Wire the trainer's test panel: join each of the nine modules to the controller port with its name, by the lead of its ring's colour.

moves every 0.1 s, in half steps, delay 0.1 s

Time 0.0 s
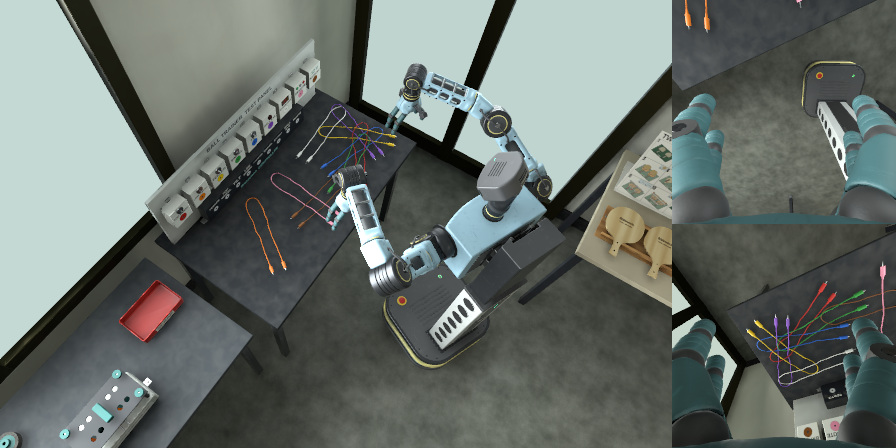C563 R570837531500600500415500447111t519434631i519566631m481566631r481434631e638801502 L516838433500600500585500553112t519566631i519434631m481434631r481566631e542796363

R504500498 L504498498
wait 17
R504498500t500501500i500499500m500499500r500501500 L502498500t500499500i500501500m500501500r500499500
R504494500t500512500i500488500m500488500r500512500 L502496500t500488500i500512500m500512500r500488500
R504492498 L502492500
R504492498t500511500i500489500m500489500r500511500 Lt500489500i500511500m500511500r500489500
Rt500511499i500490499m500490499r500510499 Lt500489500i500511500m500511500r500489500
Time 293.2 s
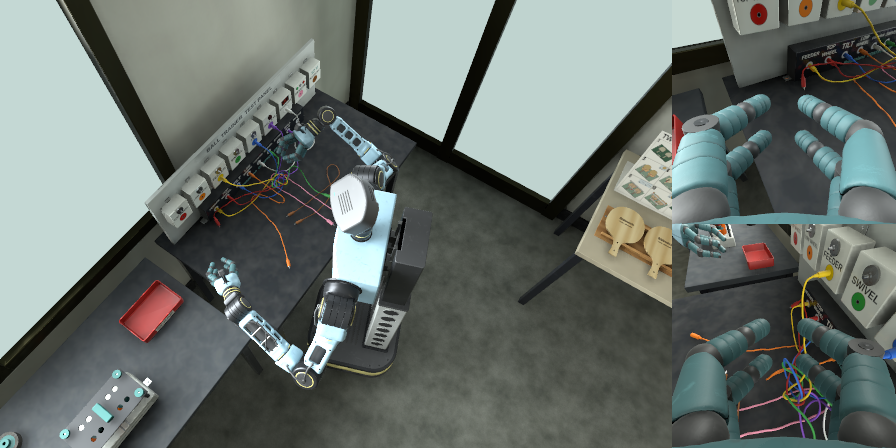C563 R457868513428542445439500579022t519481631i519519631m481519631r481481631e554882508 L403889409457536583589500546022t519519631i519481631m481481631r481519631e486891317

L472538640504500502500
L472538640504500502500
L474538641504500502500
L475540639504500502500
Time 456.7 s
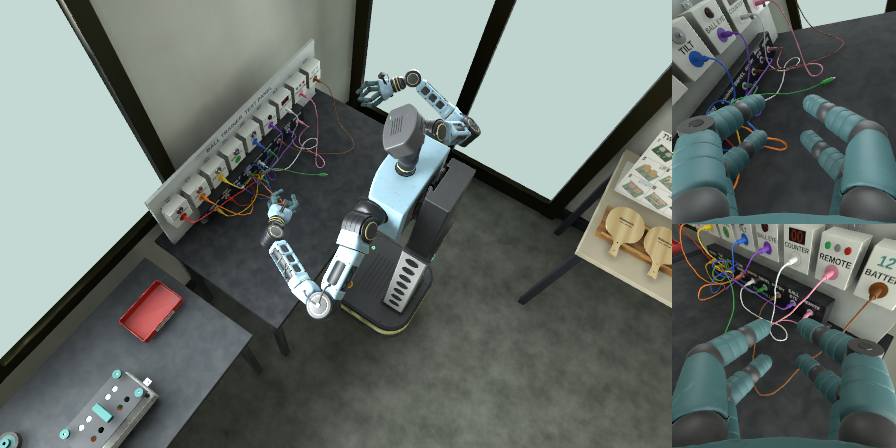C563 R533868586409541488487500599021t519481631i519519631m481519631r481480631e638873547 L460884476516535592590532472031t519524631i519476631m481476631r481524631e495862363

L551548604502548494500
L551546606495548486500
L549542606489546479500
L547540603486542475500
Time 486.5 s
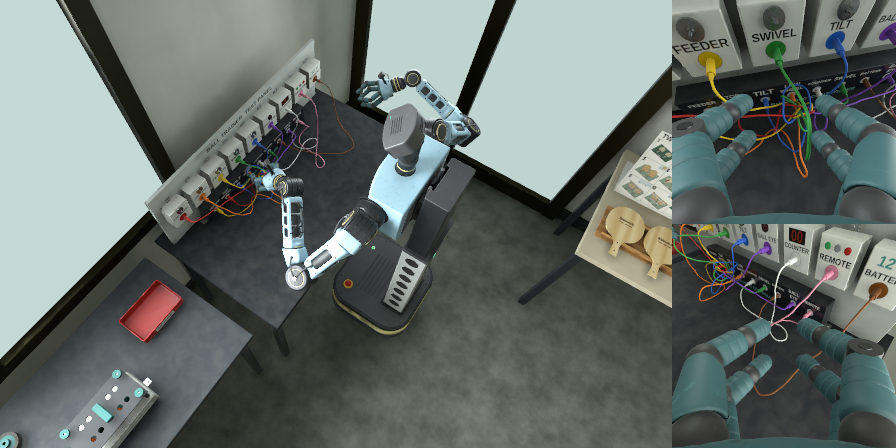C563 R533868586409541488487500599021t519481631i519519631m481519631r481480631e638874547 L438872492447560560575501566052t519534631i519466631m481466631r481534631e477876393

L500492412473538480500
L499490400487542489500
L501488394502544500500e565474398
L503488396520542507500e596516414
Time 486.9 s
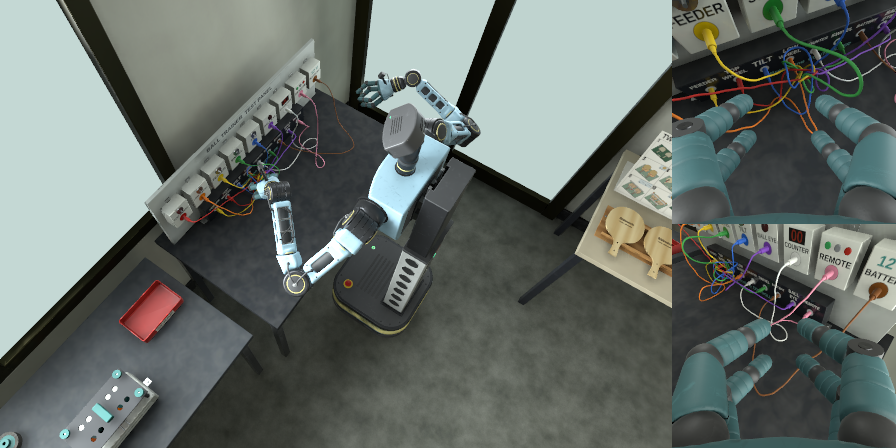C563 R533868586409541488487500599021t519481631i519519631m481519631r481480631e638874547 L438872479466574558586500551052t519534631i519466631m481466631r481534631e477868383

L503488400529538512500
L501492402535532514500
L497494400539528515500
L495496393539528513500
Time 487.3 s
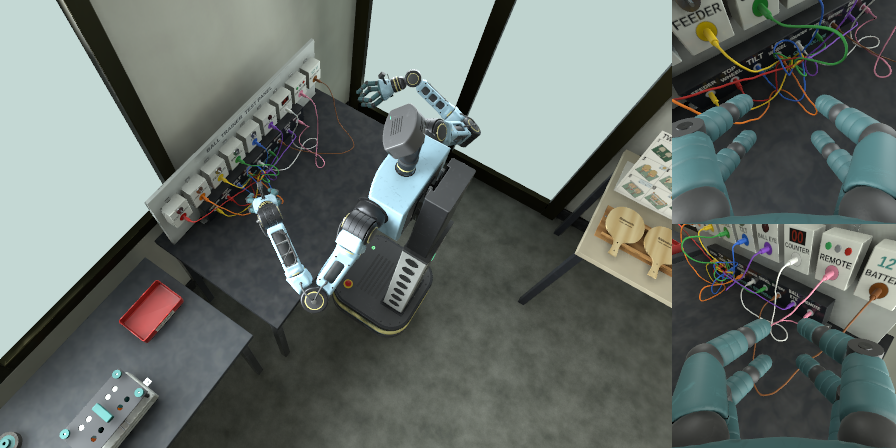C563 R534868586409541488487500599021t519481631i519519631m481519631r481480631e638873547 L439870465477565573595499530052t519534631i519466631m481466631r481534631e492873373

L498496388539528511500
L497494390532524506500
L499494402524520504500
L499496430514514503500
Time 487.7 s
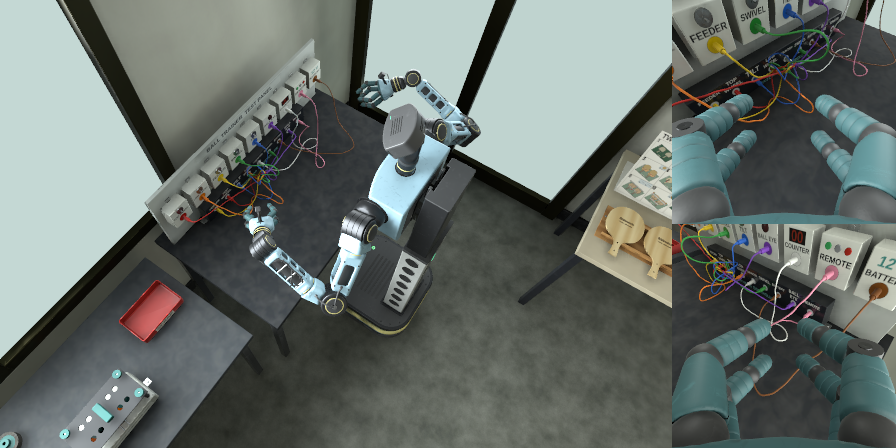C563 R533868586409541488487500599021t519481631i519519631m481519631r481480631e638873547 L439869449486548587599500516052t519534631i519466631m481466631r481534631e505883374

hold
hold
L500498494500502500500
hold
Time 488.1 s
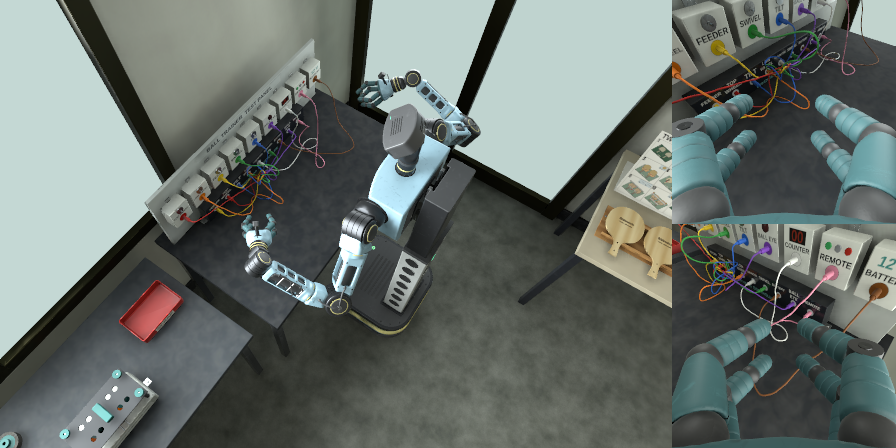C563 R533868586409541488487500599021t519481631i519519631m481519631r481480631e638873547 L439868441491542590599500510052t519534631i519466631m481466631r481534631e507884375

hold
hold
hold
hold
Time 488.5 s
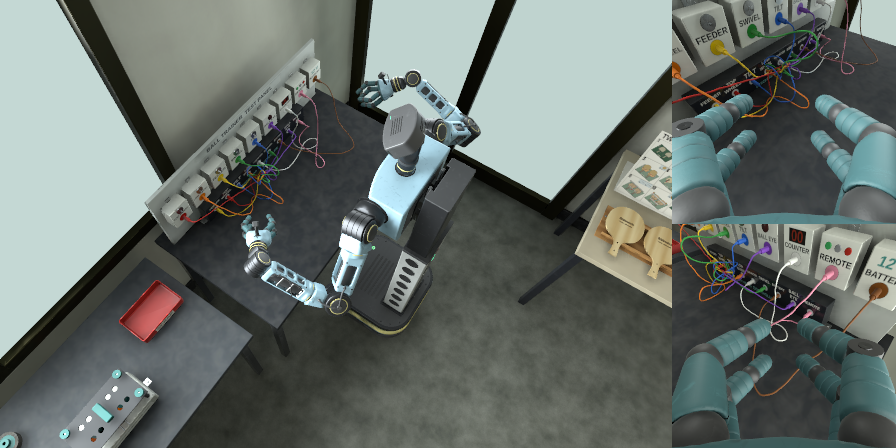C563 R533868586409541488487500599021t519481631i519519631m481519631r481480631e638873547 L439868440491542590600500510052t519534631i519466631m481466631r481534631e507884375

hold
hold
hold
hold
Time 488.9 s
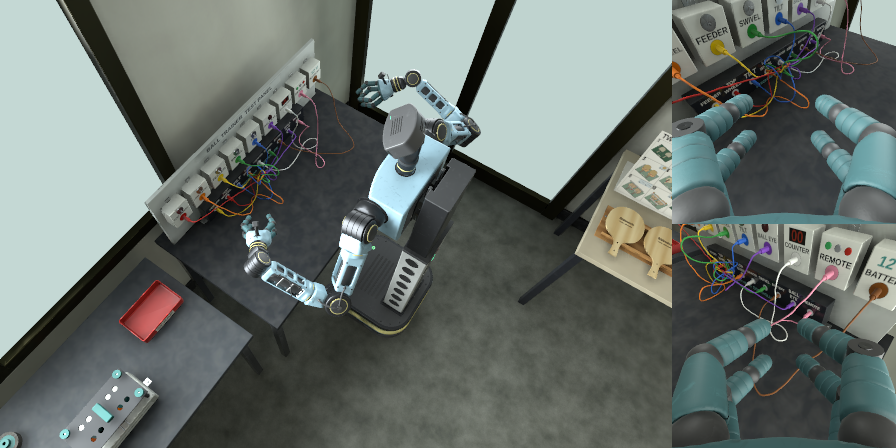C563 R533868586409541488487500599021t519481631i519519631m481519631r481480631e638873547 L439868440491542590600500510052t519534631i519466631m481466631r481534631e507884375

hold
hold
hold
hold
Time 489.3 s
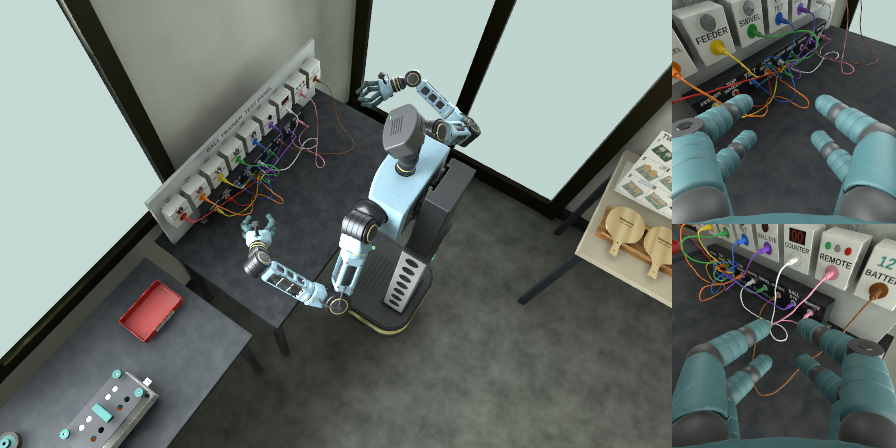C563 R533868586409541488487500599021t519481631i519519631m481519631r481480631e638873547 L439868440491542590600500510052t519534631i519466631m481466631r481534631e507884375

done
